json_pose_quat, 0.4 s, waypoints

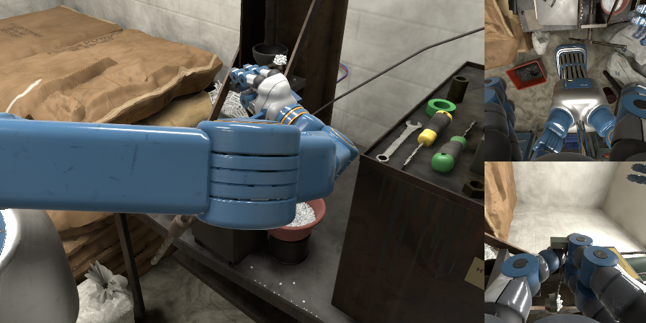R 550 -170 488, 18 95 24, -11 -23 97, 0, tips 0 -11 115, 15 9 120, -15 6 119. L 472 68 801, 0 0 -100, 0 -100 0, 115, tips 0 72 116, 15 -71 117, -15 -71 117. Camera 1 -637 821, 61 53 -58, 66 -75 0
{"right": {"position": [0.550, -0.170, 0.488], "rotation": [0.097, 0.037, 0.615, 0.782], "gripper": 0.000, "thumb": [0.000, -0.011, 0.115], "index": [0.015, 0.009, 0.120], "middle": [-0.015, 0.006, 0.119]}, "left": {"position": [0.472, 0.068, 0.801], "rotation": [0.000, -1.000, 0.000, 0.000], "gripper": 0.115, "thumb": [0.000, 0.072, 0.116], "index": [0.015, -0.071, 0.117], "middle": [-0.015, -0.071, 0.117]}}

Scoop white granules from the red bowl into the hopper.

{"right": {"position": [0.581, -0.129, 0.491], "rotation": [0.108, 0.023, 0.617, 0.779], "thumb": [0.000, 0.002, 0.107], "index": [0.016, -0.006, 0.111], "middle": [-0.015, -0.009, 0.110]}, "left": {"position": [0.472, 0.068, 0.802]}}
